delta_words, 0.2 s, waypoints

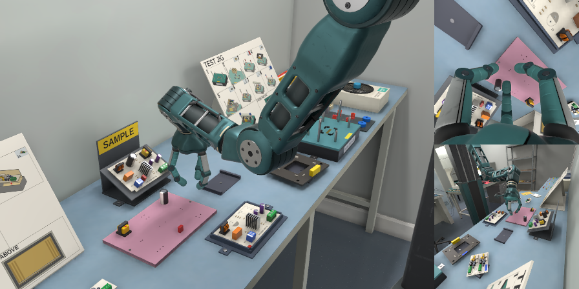R -60 602 1017, 2 100 -1, -38 0 -93, 34, tips 0 -26 153, 22 13 153, -22 13 152. Base. Camera 692, 0 44 90, 100 0 0

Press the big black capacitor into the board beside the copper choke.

R left 58 down 3 away 11 ccw 14 tipleft 1t500501500i500500500m500500501 B500500500
